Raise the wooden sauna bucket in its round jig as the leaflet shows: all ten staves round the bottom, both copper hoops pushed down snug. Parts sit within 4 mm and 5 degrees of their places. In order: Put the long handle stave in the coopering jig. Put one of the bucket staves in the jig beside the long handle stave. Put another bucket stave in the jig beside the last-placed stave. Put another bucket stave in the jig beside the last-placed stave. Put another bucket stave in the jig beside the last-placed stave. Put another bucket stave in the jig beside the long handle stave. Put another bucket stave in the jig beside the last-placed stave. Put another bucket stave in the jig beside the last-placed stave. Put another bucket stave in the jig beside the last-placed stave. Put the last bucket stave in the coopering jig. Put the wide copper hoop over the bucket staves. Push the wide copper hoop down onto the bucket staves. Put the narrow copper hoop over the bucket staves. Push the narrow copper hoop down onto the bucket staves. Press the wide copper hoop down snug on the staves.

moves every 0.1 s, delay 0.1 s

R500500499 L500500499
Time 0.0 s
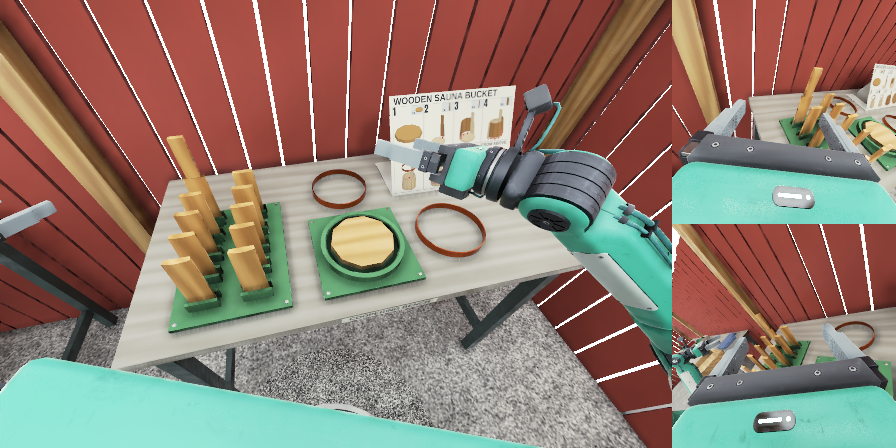C548 R527556348427512567566536566110e638603281 L372576334522524595598496478110e389643248

B501496503
B502487513
B504473525
B507460537
B509449547
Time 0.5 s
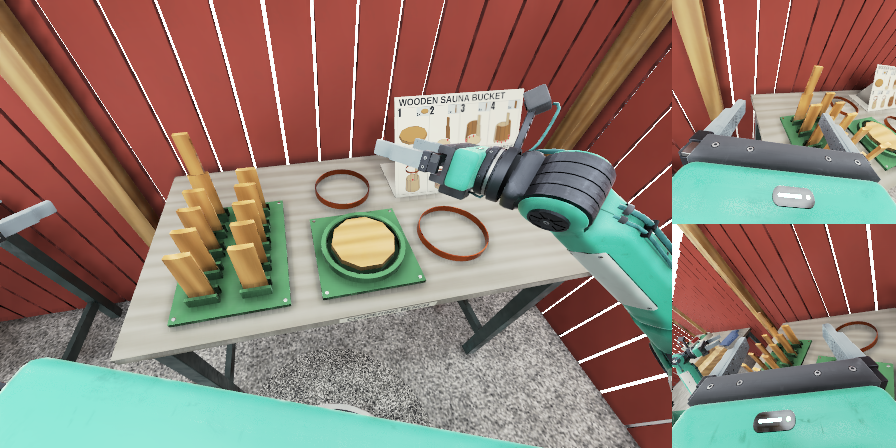C548 R527556348427512567566535566110e637603280 L372576334522524595598496478110e388643250

B511442554
B512438558
B512436559
B511439557
B510445552
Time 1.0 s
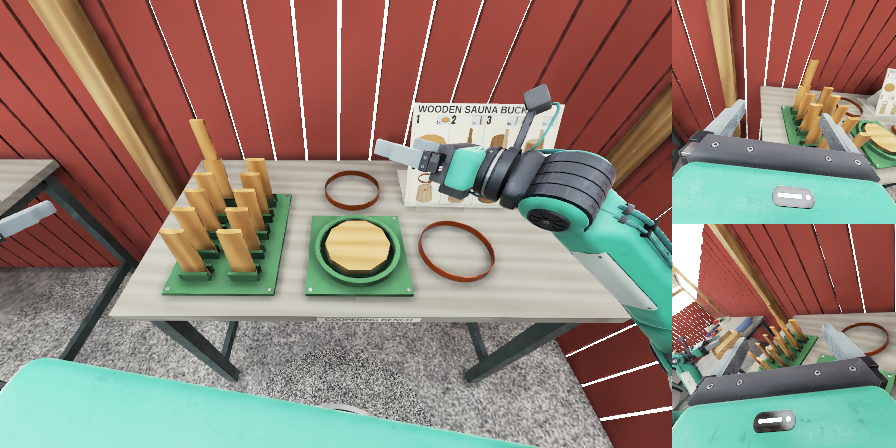C548 R527556348427512567566536566110e635603279 L371576334522524595598496478110e386643250

B509453544
B507463534
B504476522
B501490510
hold
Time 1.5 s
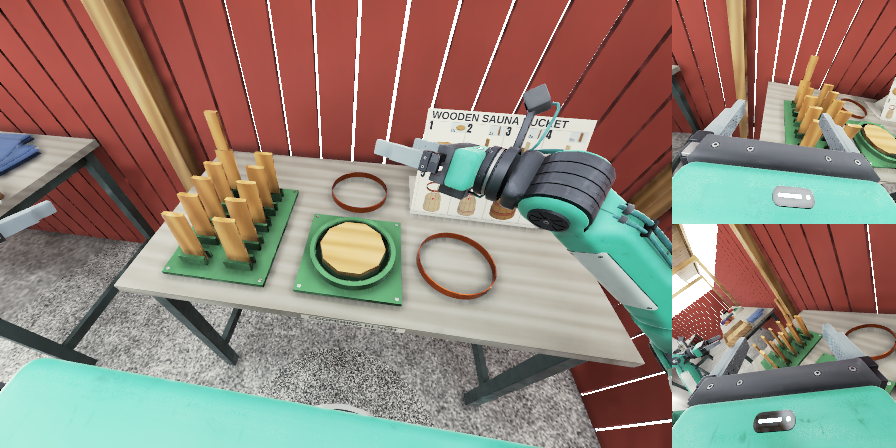C548 R527556348427512567566536566110e636603281 L371576334522524595598497479110e388643248

hold
R500500499
hold
hold
hold
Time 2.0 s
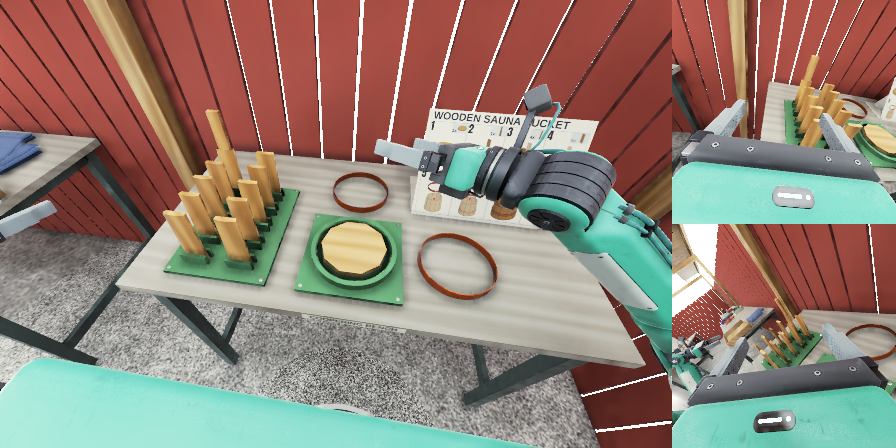C548 R527556348427512567566536566110e637603281 L372576334522524595598496478110e389643248

hold
Re511483498
Re521465496
Re524457495
Re521458495
Re518460495
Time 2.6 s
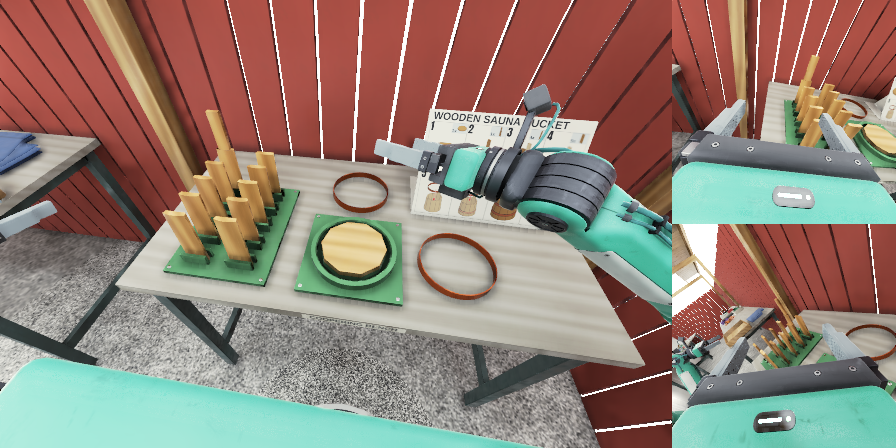C548 R527556348427512567566535566110e644592280 L372576334522524595598496478110e389643248

R501500499e515461495
Re512463495
Re509464496
Re508465496
Re507468496
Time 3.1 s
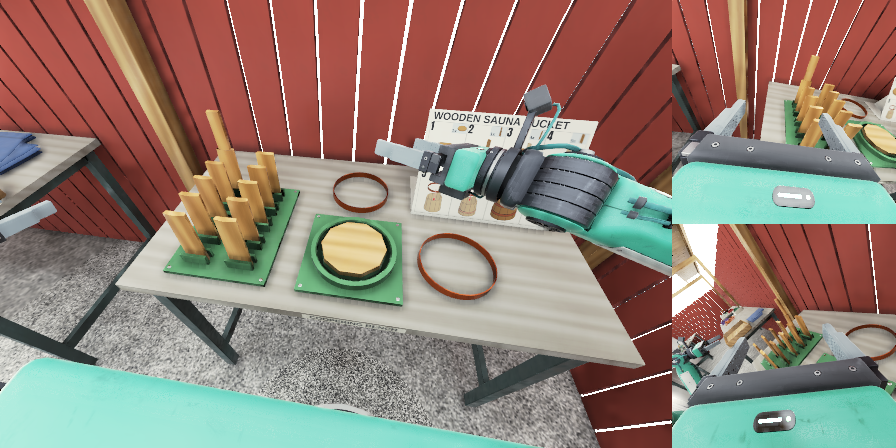C548 R527556348427512567566535566110e651572278 L372576334522524595598496478110e389643248

Re504468497
Re503470498
Re503472497
Re502473497
Re501472497
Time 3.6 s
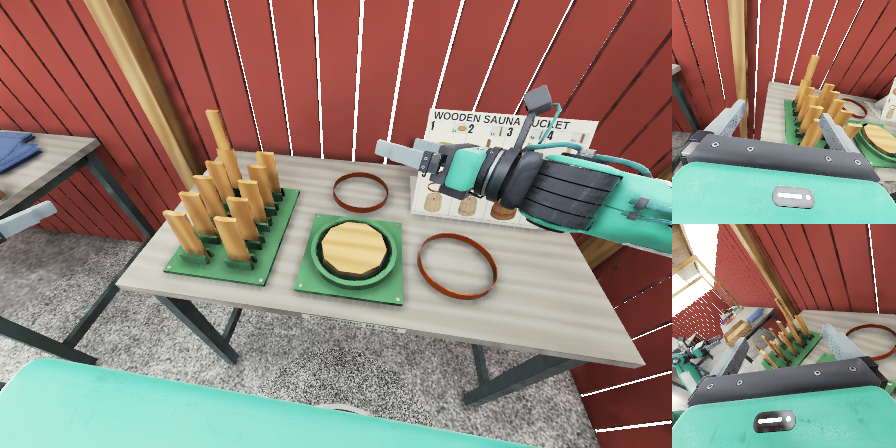C548 R527556348427512567566536566110e653557276 L372576334522524595598496478110e389643248

R501501499e499473497
Re498473497
Re496473498
Re497475498
Re496475498
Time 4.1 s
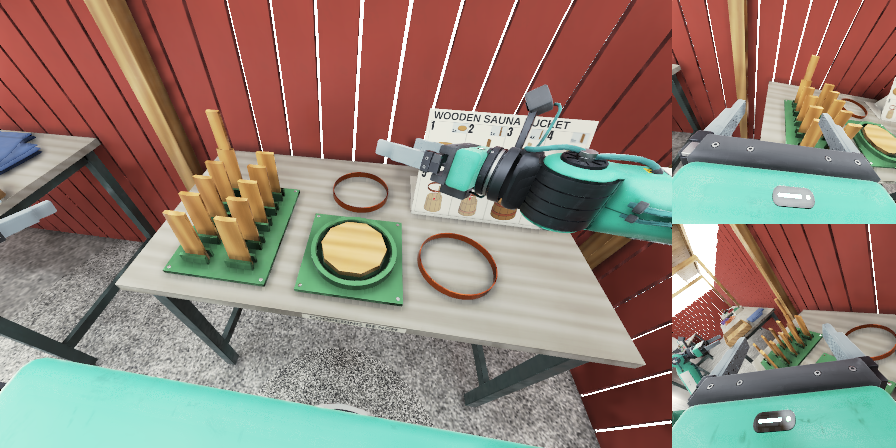C548 R527556348427512567566535566110e653543275 L372576334522524595598496478110e389643248

Re495476498
Re495476498
Re494476498
Re493475498
R501500498e493477497 L501500500500499500460
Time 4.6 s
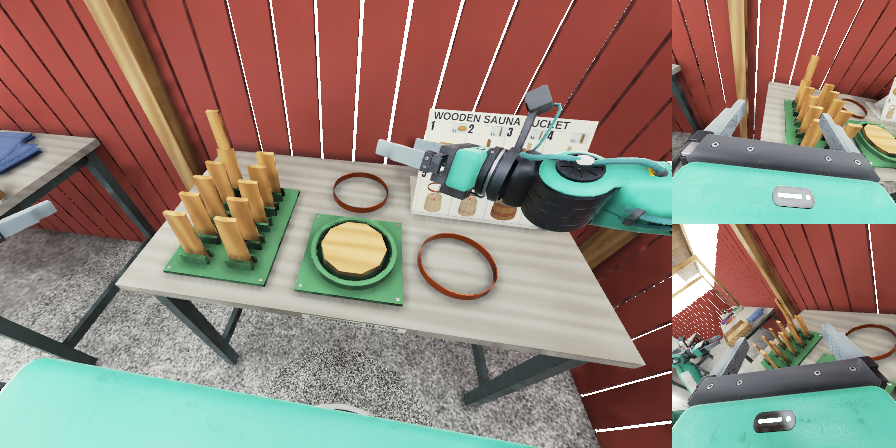C548 R527556348426512567566535566110e650531274 L372576334522524595598496478110e389643248

R510502497e502490489 L507499511498494500460
R520505495e512506480 L516498524495488501460
R529508494e518517473 L522496532493484501460
R531508493e520521468 L522496533493482501476
R533509492 L521497532494482501500
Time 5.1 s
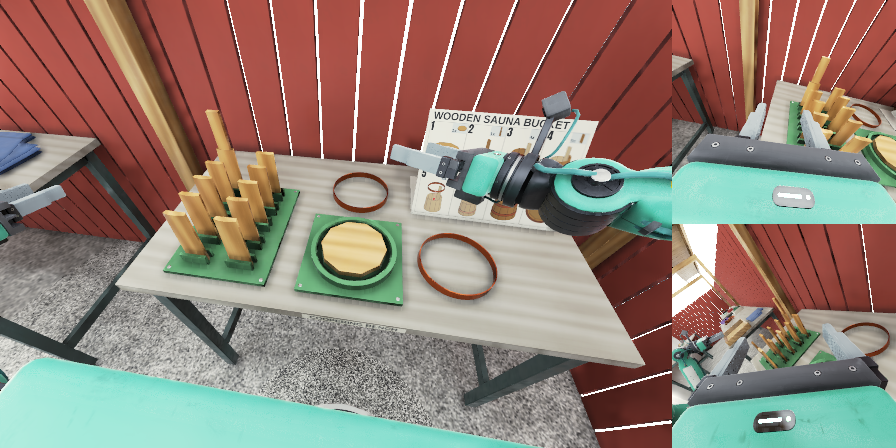C548 R534558347427512567566535566110e653529266 L377575343508530595600496493042e386641252

R534509492 L521496531494482500500
R535509492 L522495531493483499500
R535510492 L523494531493483499500e472463545
R535510492 L524494530493483498500e465449544
R534509492 L524494528494482498500e463437545
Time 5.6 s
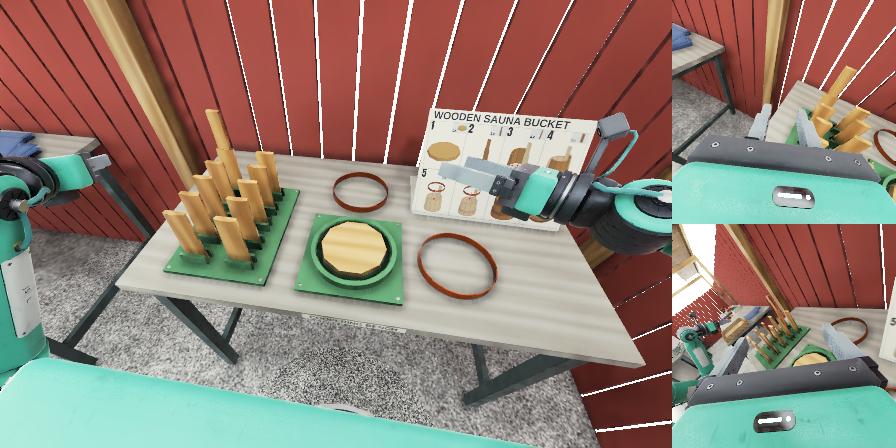C548 R552563343427512567566535566110e662542247 L388573361478542588597498525038e374628270

R533509492 L522496527494483497500e473437547
R532509493 L520496525494484497500e493452552
R528508494500501498500 L518497522495487497500e510470549
R522507495499502496500 L517497519496490497500e512478540
R516505495499501494500 L514498516497492498500e504468529
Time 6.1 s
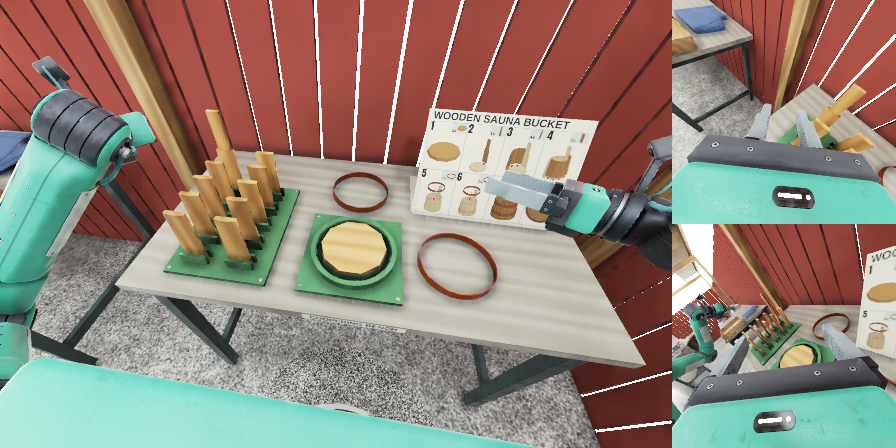C548 R569568340427513567567535566110e665553229 L399570375455552573585498553038e365602295

R516505496499501494500 L513498515497492498500e491450521
R517506496500502494500 L512499515497492498500e489440517
R517506496500502494500 L511499514497492497500e491440514
R517505496499502494500 L510500514497492497500e497446514
R517506497499502494500 L510500515497492497500e504452516
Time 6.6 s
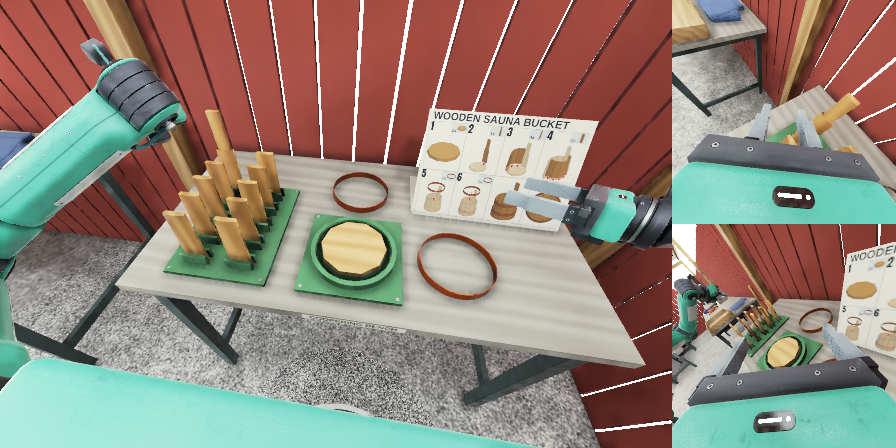C548 R578570338431521569572528563110e665557221 L406570384446557562575499566038e363578307

R520507496499502492500 L514500518496490496500e513452522
R525508495498502491500e499505492 L517500522496488495500e521451526
R529509494498503490500e497509483 L519499526496486495500e529453529
R532512493498504489500e497512482 L520498529496484495500e535460531
R533510493498504488500e496512483 L522497530496483494500e542466532
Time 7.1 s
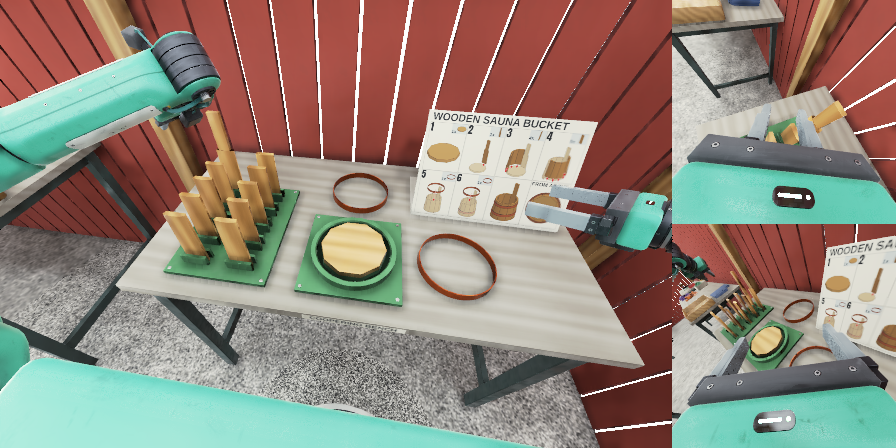C548 R590575336438533571578519559110e664561213 L414570394439564546560499580038e371553319

R533510493497503488500 L523498531496483494500e545472530
R531510493497503488500 L523500532497483494500e548476528
R529510493497503489500 L523501532498483494500e550479525
R525508494497503491500 L520503531498484493500e550481522
R520506495497502494500 L513509528498486494500e545486517
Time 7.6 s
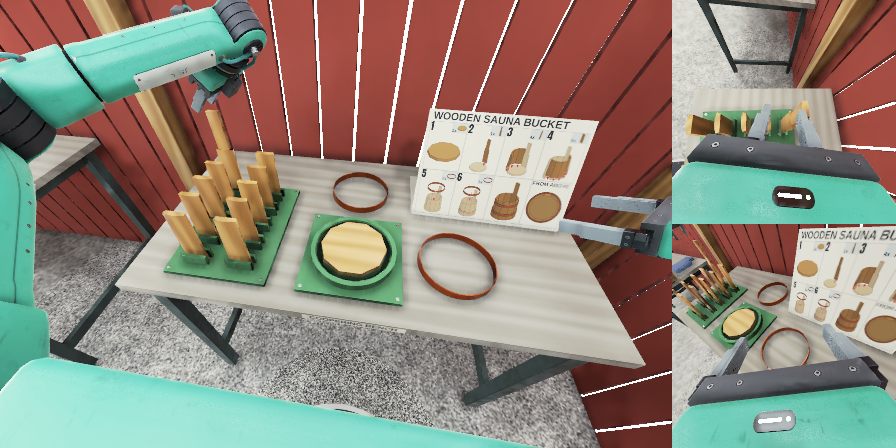C548 R607580333451548573584504554110e661566205 L425569411435573521531500595038e395538334

R514504497498501496500 L506512522499489495500e534491511
R507503498 L501510512e518494505
R502501498500500499500 L498505503e505496501
hold
L499501499
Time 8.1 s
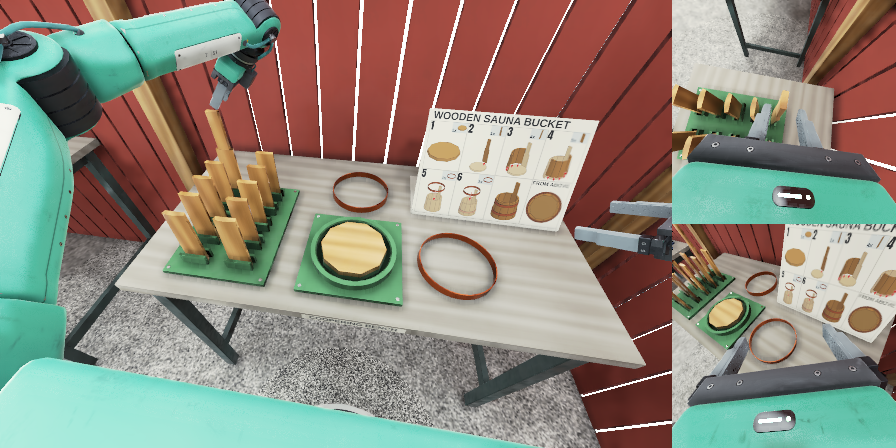C548 R614582332456553572585500552110e661568203 L429572421438578509515500599038e409532339

hold
hold
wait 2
R498499498 L498500498
hold
hold
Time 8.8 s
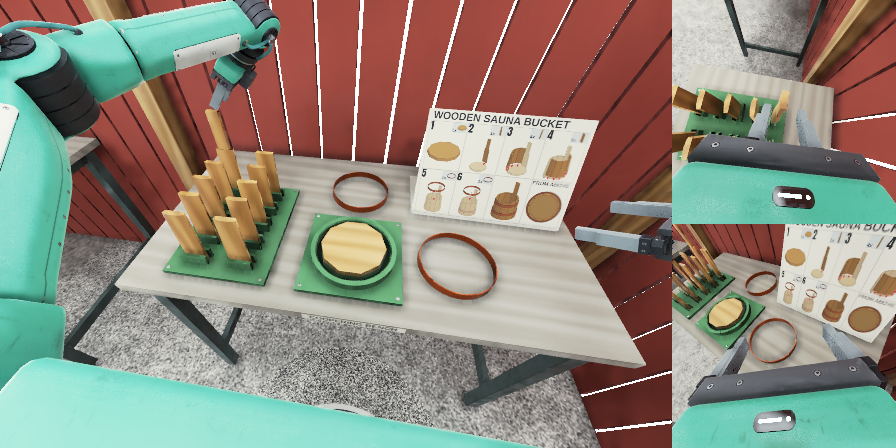C548 R613582332456553572585500552110e661568203 L429572421438578510516500599038e409532339

hold
L494508499e497499499
L488517500499500500500e496499499
L484521501e494503499
L485520501499500500500e494507500
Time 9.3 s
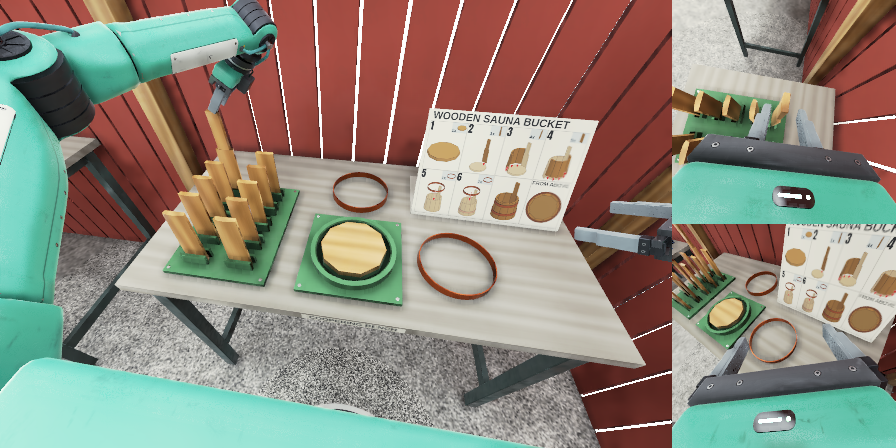C548 R613582332456553572585500552110e661568203 L426576421438578509516501599038e408532339

L486519501499500500500
L487516501
L489513500
L491510500
L495506500500500500500
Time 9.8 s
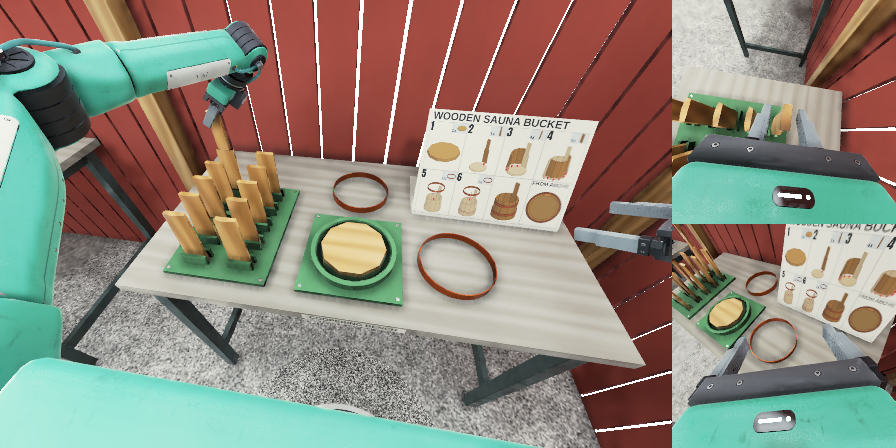C548 R613582331456553572585500552110e661568203 L419586422438578508516502599038e404536338

L498502499
hold
hold
L500500499500500500462
hold
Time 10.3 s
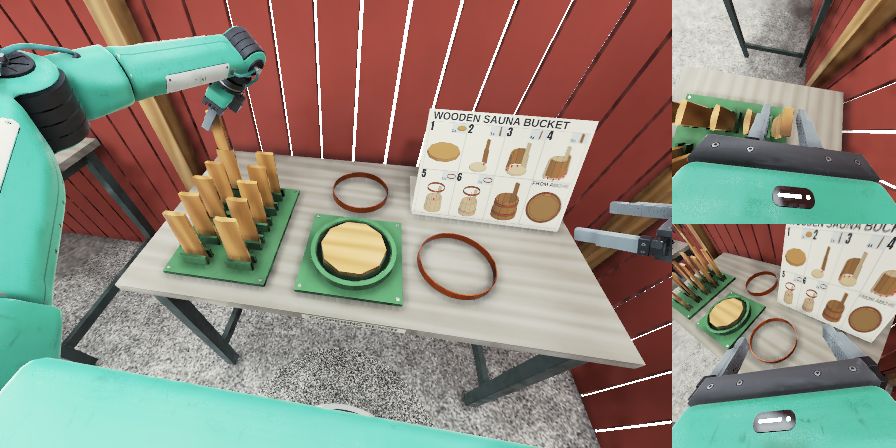C548 R613582331456553572585500552110e661568203 L418587422437578508516502599038e404537338

hold
hold
L499498499
L499488499
L499477499
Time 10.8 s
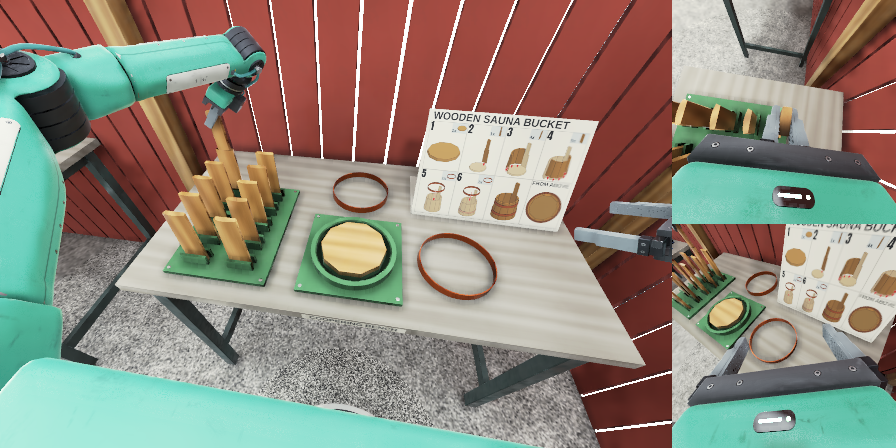C548 R613582331456553572585500552110e661568203 L419587422437578508516502599013e404537338

L501471498500503500500
L502471498500507500500
L504471498500512500500
L506471498500517500500
L509471498500519500500
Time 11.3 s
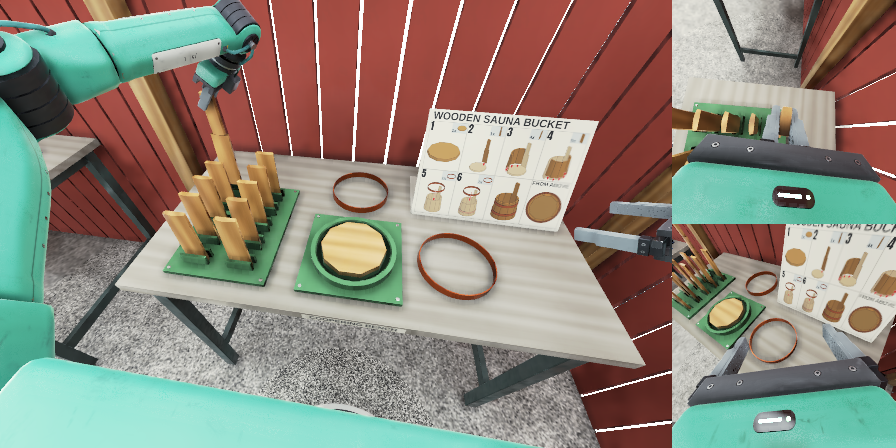C548 R613582331456553572585500552110e661568203 L419573422439578514525502597013e402530336

L510472497500520500500
L510472497500520500500
L511471496500520500500
L511472496500519500500
L512473496500519499500e489488488
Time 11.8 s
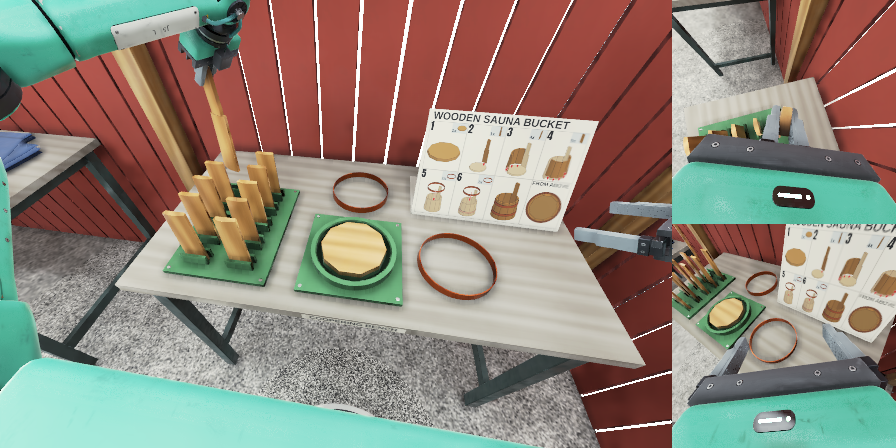C548 R613582332456553572585500552110e661568203 L425558421447578535557502582013e395524330

L513473496500520499500
L514473494500520500500
L517476493501520500500
L520477493501520500500
L523480492500520500500
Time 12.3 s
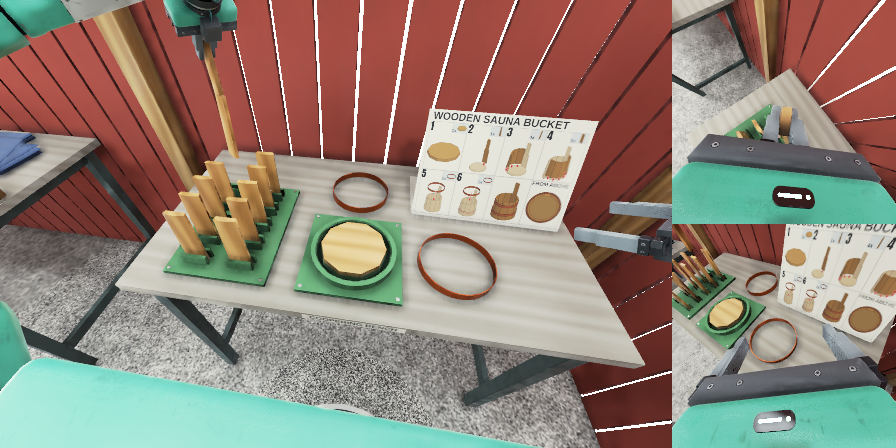C548 R613582332456553572585500552110e661568203 L432544419463578551582502557013e389519324

L525483491500519500500
L527488491500519499500
L529492490500520500500
L529496489500520500500
L531499489500520500500e498500498
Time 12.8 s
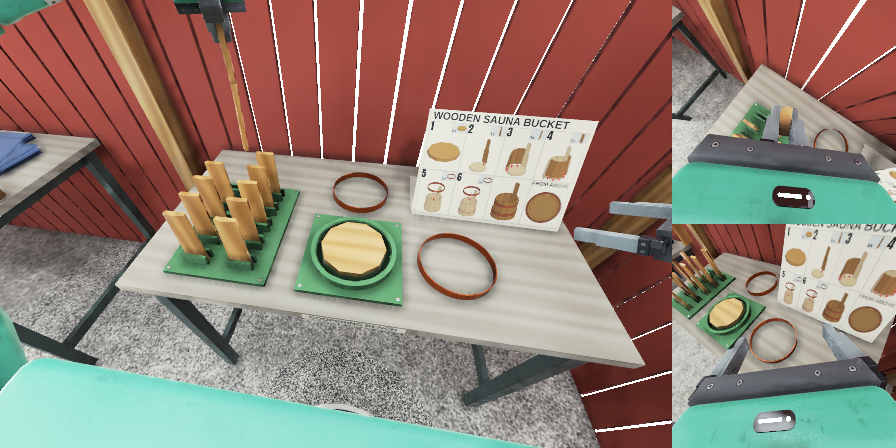C548 R613582332456553572585500552110e661568203 L446537415484578561597502524013e387518322

L531502489500520500500
L531504489500520500500
L530507489500520499500
L529508489500520499500
L529509489500520500500
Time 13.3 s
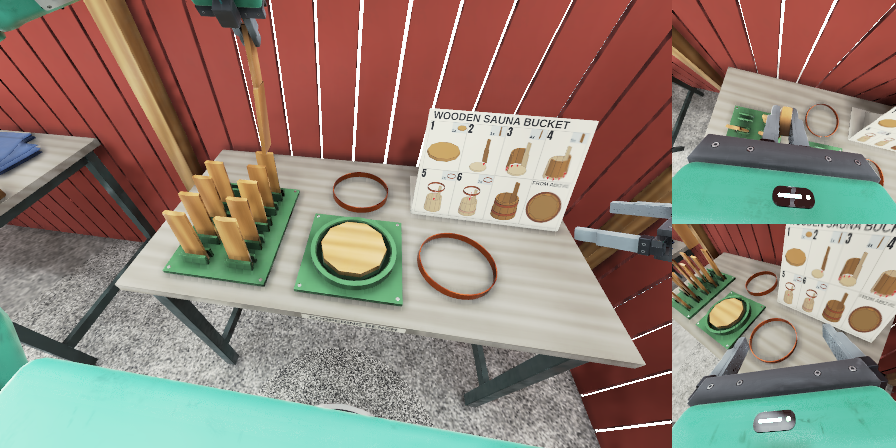C548 R613582332456553572585500552110e661568203 L462538410506578563599501488013e386519322

L529509488499520500500
L529509488499519500500
L529510488500519500500
L528511487500520500500e502507505
L528511486500520499500
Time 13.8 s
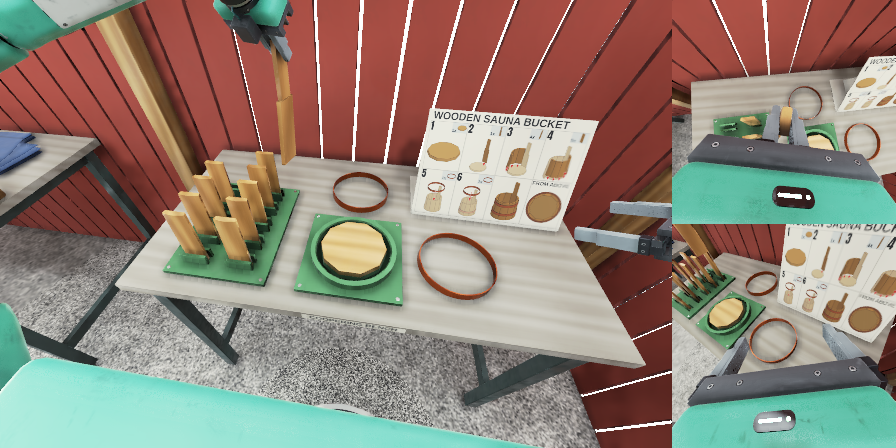C548 R613582332456553572585500552110e661568203 L478543404528578556589501454013e387524325

L527511486500520499500
L527513486500520500500
L526513486500520500500
L526513485500520500500
L524513484500519500500
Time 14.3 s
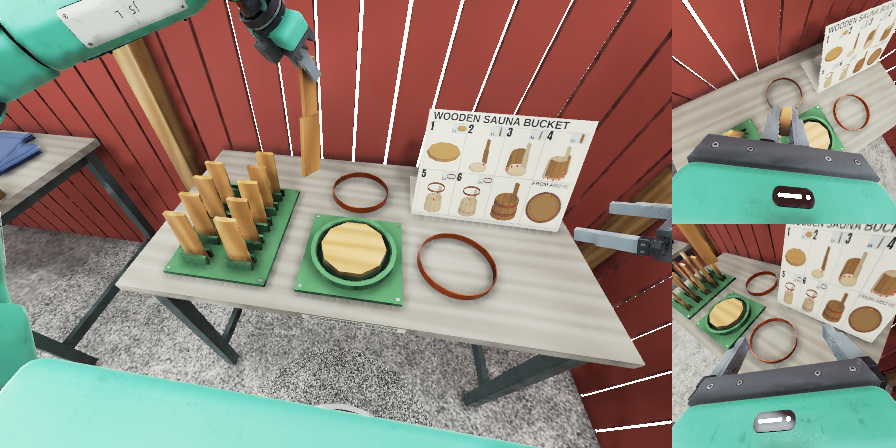C548 R613582332456553572585500552110e661568203 L494550397548578541564501423013e390531329

L524514484500520500500
L524515484499520500500
L523516484499520500500
L522517483500520500500
L521517483500519499500
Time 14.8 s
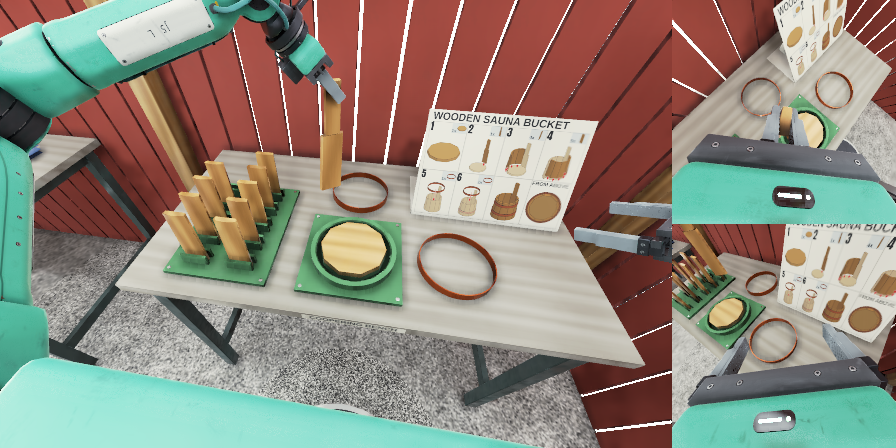C548 R613582332456553572585500552110e661568203 L505557390558578523536500407013e394537334

L521517484500519500500e514511509
L521517484500520500500
L520518485500520500500
L517520486499519500500
L512522489500515500500
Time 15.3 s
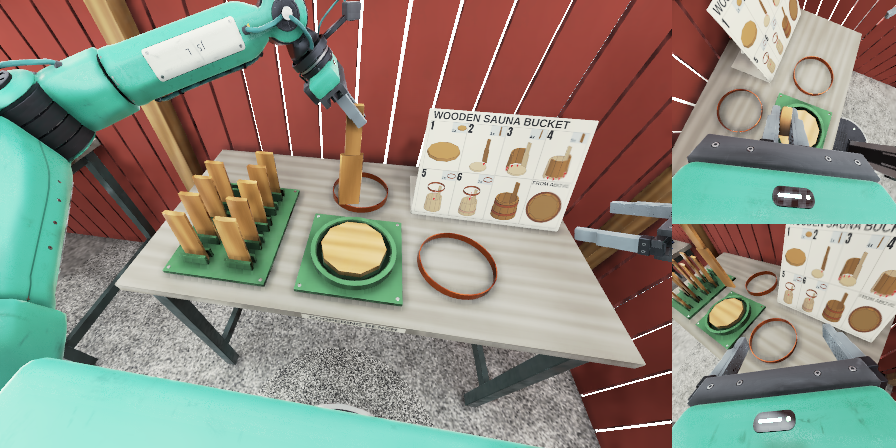C548 R613582332456553572585500552110e661568203 L517566382563578501501500400013e402543339

L507522493500510500500
L503516495500505500500
L500509498500502500500
hold
hold
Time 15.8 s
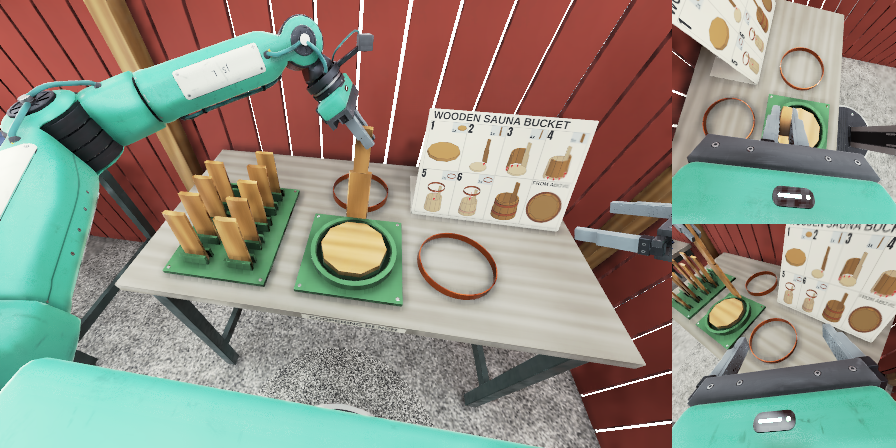C548 R613582331456553572585500552110e661568203 L521575378562578490485500401013e406550341

hold
hold
L500506498500500499500
L500512497
L500515498
L499513499
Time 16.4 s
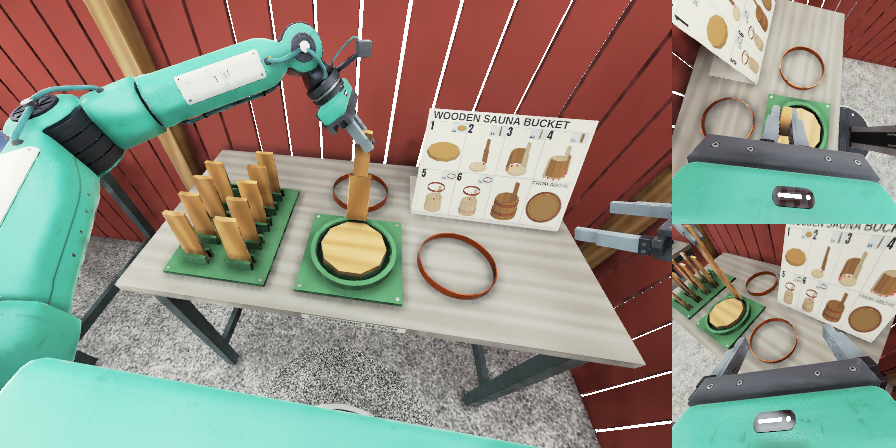C548 R613582332456553572585500552110e661568203 L521578378563577490485500401013e405551341

L499512499
L499512499
L499512499
L499510499
L499506498
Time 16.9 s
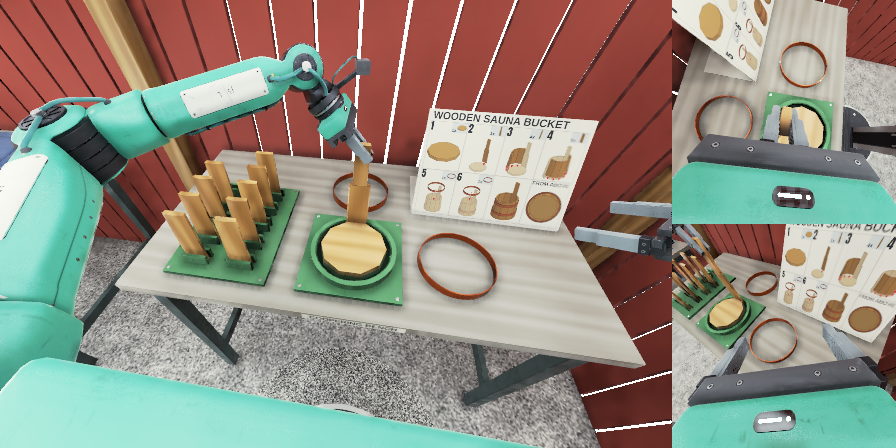C548 R613582332456553572585500552110e661568203 L521584378563577490485500401013e405555341

hold
hold
hold
L500501499500500500525
hold
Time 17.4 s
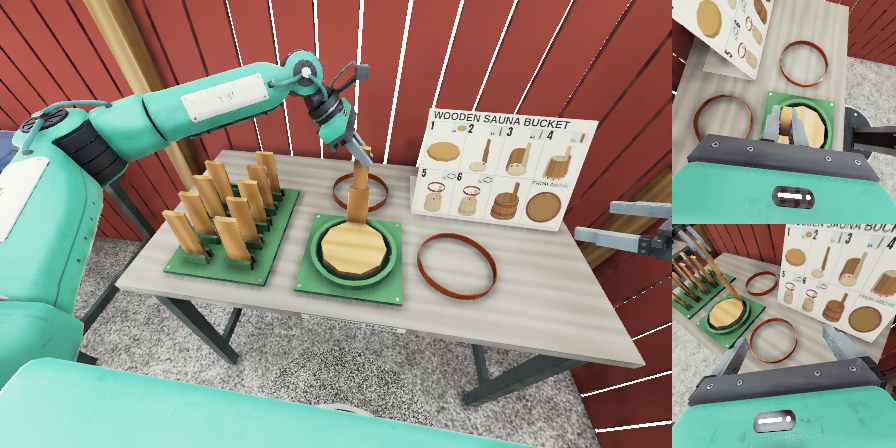C548 R613582332456553572585500552110e661568203 L521586378563577490485500401013e404555341

hold
L499499499
L495493500
L488482501
L482474502500499500500
